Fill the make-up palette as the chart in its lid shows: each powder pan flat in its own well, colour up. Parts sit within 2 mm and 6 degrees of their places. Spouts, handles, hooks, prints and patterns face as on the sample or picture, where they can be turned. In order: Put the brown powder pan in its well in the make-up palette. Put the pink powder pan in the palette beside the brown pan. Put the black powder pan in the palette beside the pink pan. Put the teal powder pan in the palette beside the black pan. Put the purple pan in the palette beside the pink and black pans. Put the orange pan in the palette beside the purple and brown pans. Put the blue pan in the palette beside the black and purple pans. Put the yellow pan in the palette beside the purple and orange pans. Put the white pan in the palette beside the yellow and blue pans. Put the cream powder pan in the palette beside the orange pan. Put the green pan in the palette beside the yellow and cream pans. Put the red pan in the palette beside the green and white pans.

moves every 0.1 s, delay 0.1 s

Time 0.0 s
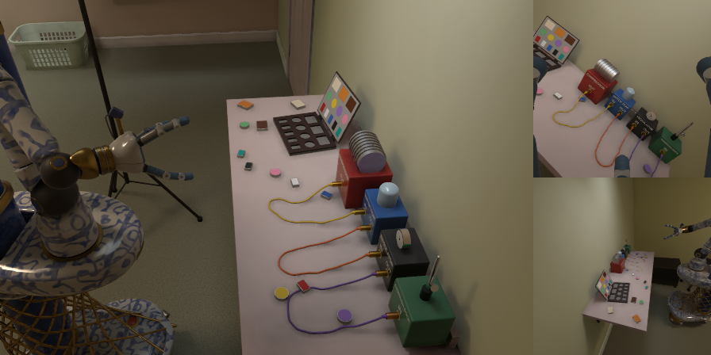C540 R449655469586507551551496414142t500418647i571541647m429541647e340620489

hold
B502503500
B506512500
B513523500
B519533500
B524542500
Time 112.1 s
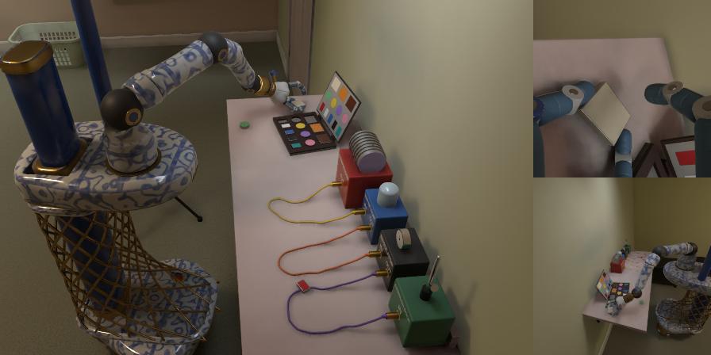C540 R528746663574555540565458437055t500462646i528516645m469519646e456653587

R503486492499502501500t500502500i501501501m502496500
R508483481497504504500i502501501m501496500
R512483470495507506500t500502500i502501500m500497500
R515486462494510507500t500502500i502501500
R517489459494511508500i502501500m501498500
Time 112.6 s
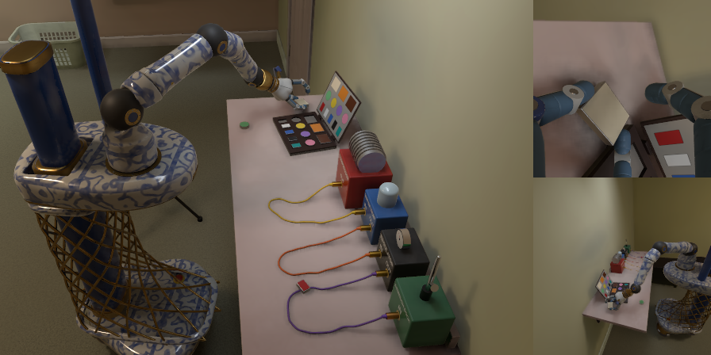C540 R532739655573560533563459435056t500462647i529517646m468519647e457645583

R517492461494510508500t500501500
R514497466494508507500m501499500
R509505477496506505500
R505509487498504503500
R502507494
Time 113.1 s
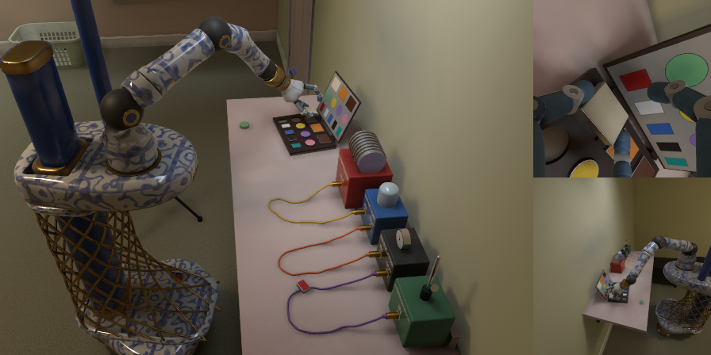C540 R539737636569571515557459429058t500462647i531518646m467519647e461639577

hold
hold
hold
R500503500499500498500i501501500
R499506500499500497500
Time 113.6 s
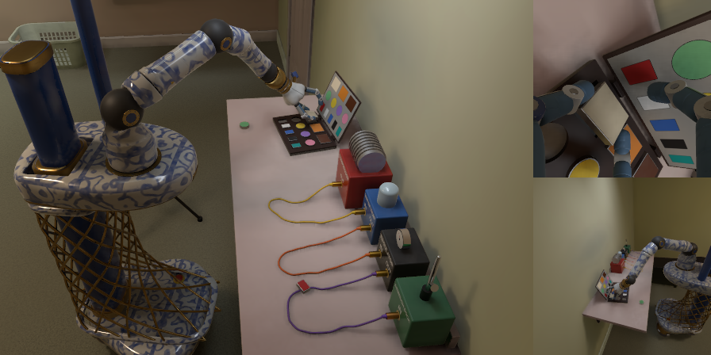C540 R540739635569571514557459428058t500462647i531518646m467519647e461640576

R499505500
R500503501500500499500
hold
R500500502
R501501501503499499500
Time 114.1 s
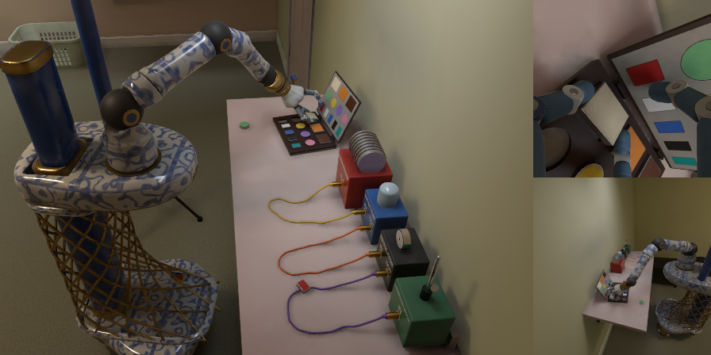C540 R540741635571569513555457429059t500462647i531519646m467519647e461642578

R502502499506499498500
R501501498506500497500
R500500499504500496500m501499500
R500500500502500497500
Rt500499500m499500500
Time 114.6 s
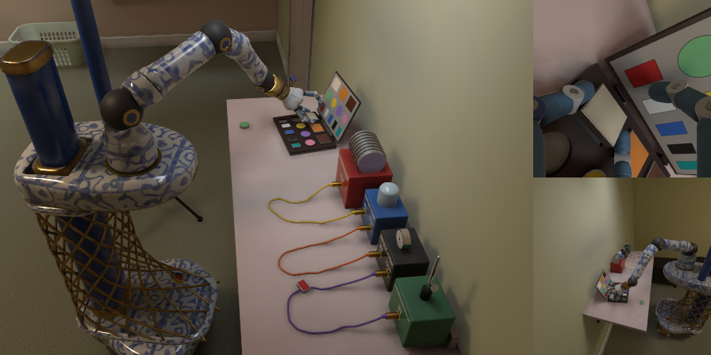C540 R540742635574565519554460426059t500462647i532519646m467519647e460641578

R501499500t500498500i501501500m499501500
Rt500497500i502501500m498501500
Rt500497500i503502500m497501500
Ri503502500m498501500
Ri503501500
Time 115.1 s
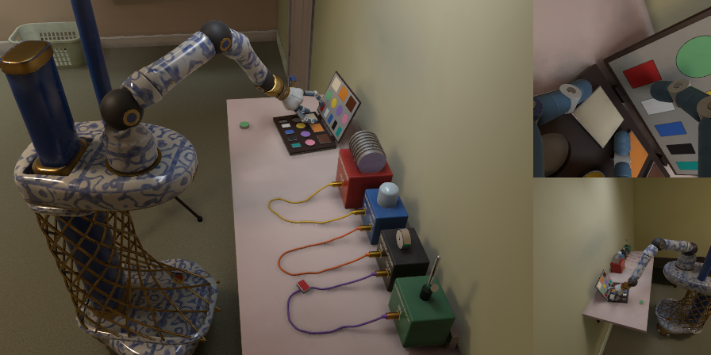C540 R541741635574564519554460426064t500459647i533520646m464520647e460642578

Rt500498500i503501500m498501500
R500499500t500497500e497499503
R500497500
hold
hold
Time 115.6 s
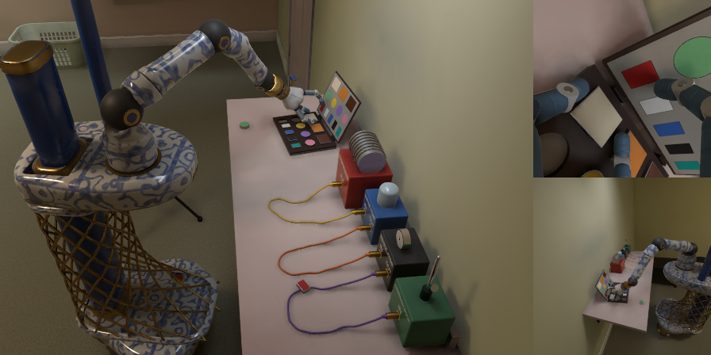C540 R541741635574564519554460426069t500456647i536521646m463521647e460641579

hold
R496492499500499500500t500503500i498499501m503498500
R490485498500498500500t500505500i496498501m505497500
R477484496501495499500t500505500
R465487495501492499500t500506500i496498500m505498500
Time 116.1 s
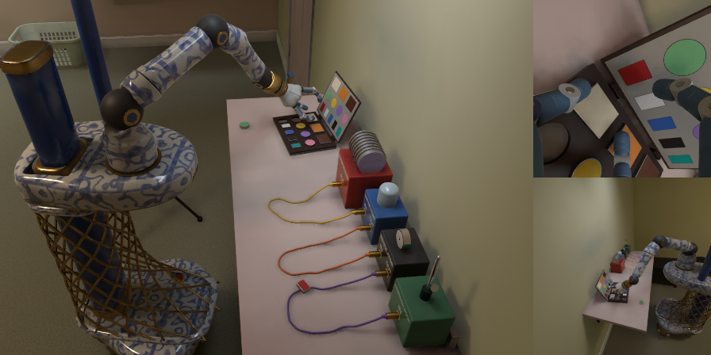C540 R537737635574564521555460427064t500459647i534520647m465520647e459637578

R457491493501491499500t500504499i496497499m504498499
R452496492501490498500t500506499i493496498m507496498
R450499493501489498500t500501500i499499500m501499500
R450501493501489499500
R450502493501489499500
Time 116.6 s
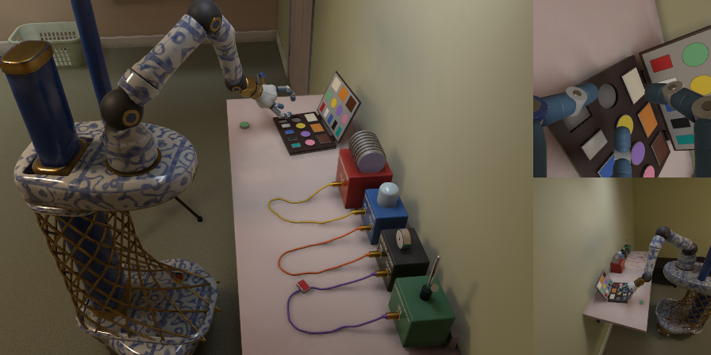C540 R512733631570561536567460438051t500465646i529517646m471517646e455624572

R450503493501489499500
R450503493501489499500
R451506493501489499500
R455510494501490498500
R463514495501491499500
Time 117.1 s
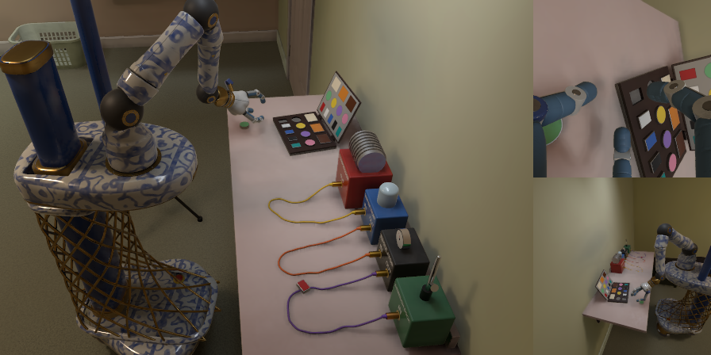C540 R485735627563559551577459452054t500464647i531517647m470517647e453620570

R476516497501494500500
R488515498
R495510499
hold
hold
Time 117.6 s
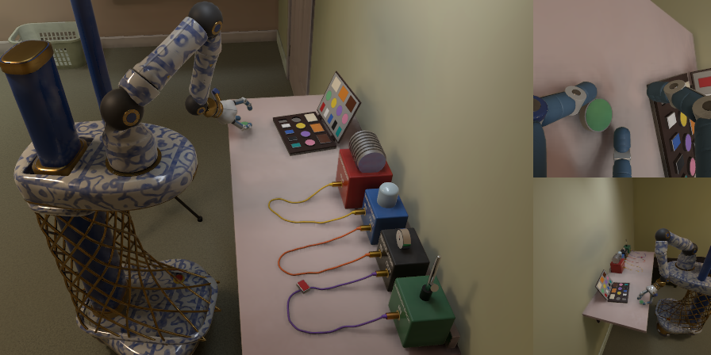C540 R476742626559558556580459457054t500464647i531517647m470517647e455627574

hold
R501503500500499499500
R500506499
R500507499
R500506500t500503500i497499500m502499500
R500505500t500503499i495498499m505497499
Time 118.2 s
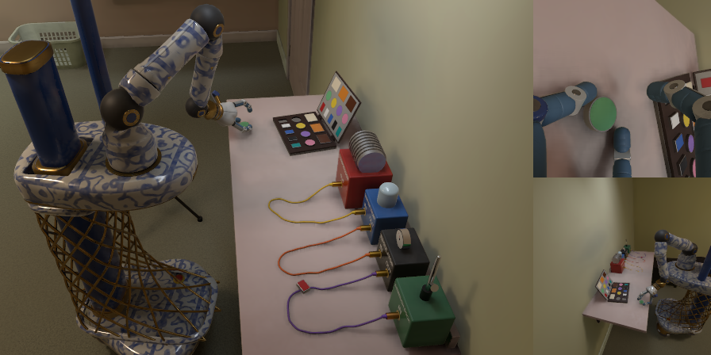C540 R476744626559557557580459457054t500464647i531517647m470517647e456629575

R500504500t500502500i498499500m502499500
Rt500505500i496497500m505497500
R500501499i497498500
Rt500502500i499500500m501500500
Rt500503499i495497498m505497498
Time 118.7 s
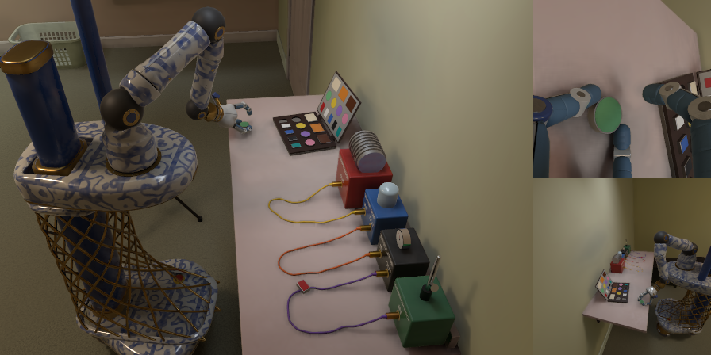C540 R476746626559557557580459457043t500470647i526515647m475515647e457631576

R500500500t500504499i494497498m506496498
hold
Rt500504499
Rt500505499i498498500
R501499500
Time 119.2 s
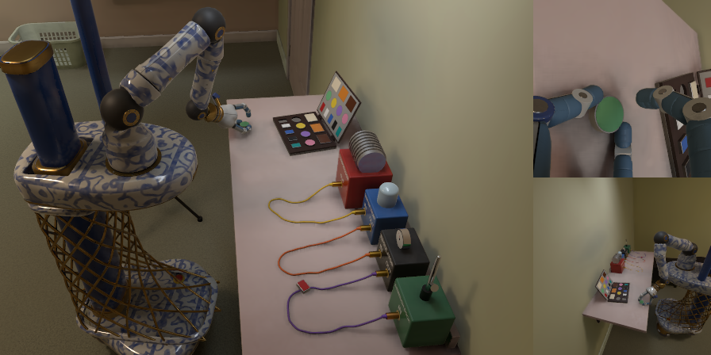C540 R476746626559557557580459457036t500471646i520512645m478514646e457631576

R503493502500501501500t500504499i499499500
R508486504499502501500t500503499i501501500m502496499
R519483509498506502500t500502499m501496499
R530484514497509504500t500501500i503502501m500496500
R538486517496512506500m500497500
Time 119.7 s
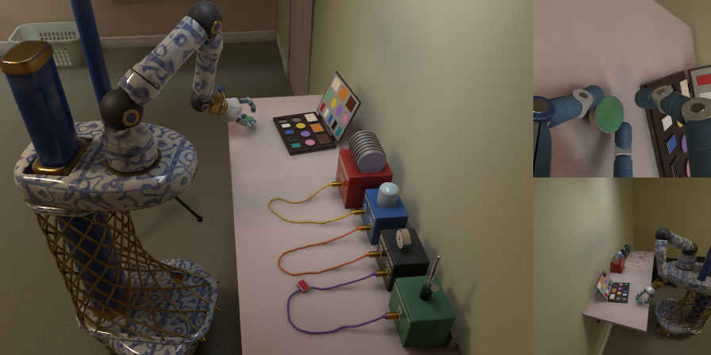C540 R482740629561560552579460453036t500471646i520511645m477514646e455626574

R544489516496513507500
R546492513496513506500
R548493508495514506500i501501500m501499499
R548494504495514507500t500501499
R547496501496514506500
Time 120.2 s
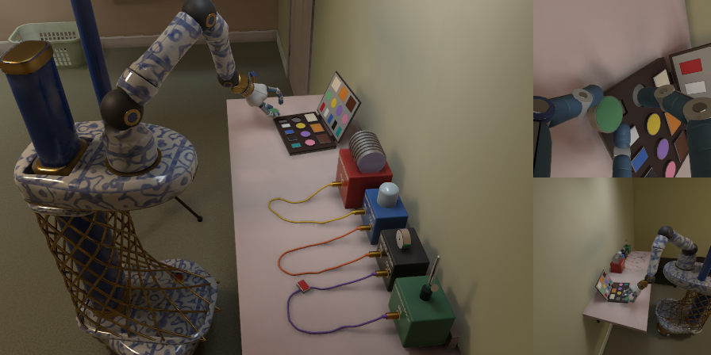C540 R507736635564571530569464438039t500471647i522513646m476514647e451623575

R543500498497512505500
R536505497497510505500t500504499i498498499m504497499
R524510496498507503500t500505499i496498499m505496499
R512513496499504502500m506496498
R505509498
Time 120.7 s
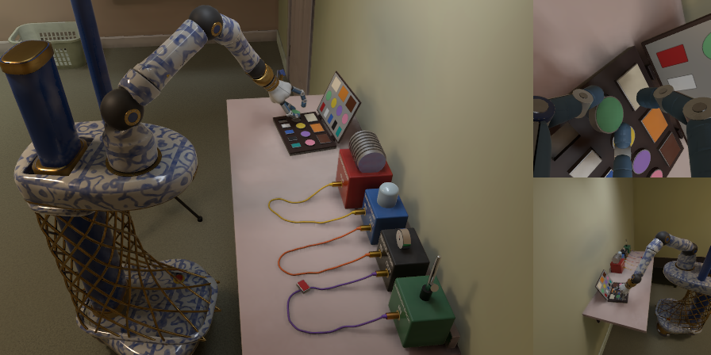C540 R526739634562577515560466428037t500472646i520512645m477514646e454631578

Rt500503499m504496499
Rt500502499i501500500m502496499
Ri502501501m501496500
Rt500501499i503501501m500497499
R499502499501500500500t500501500m500498500
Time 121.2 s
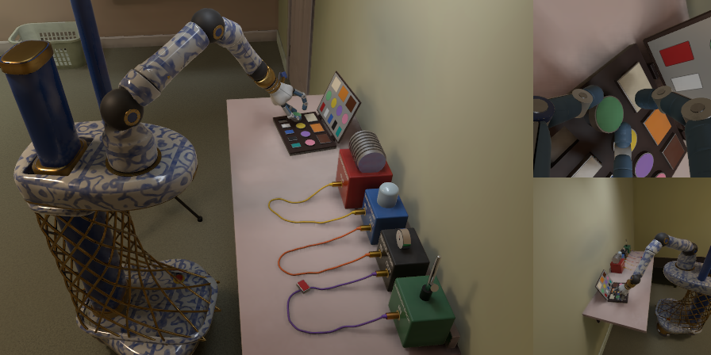C540 R527741634561578514560466427037t500471646i520512645m477514647e456633578

R498505499i502501501
R499505499501500501500t500504499i499499499m504496498
R500503500t500505499i498499499m505496498
R501501500501500500500t500504499m504496498
R502500500501500499500t500503499m503497499
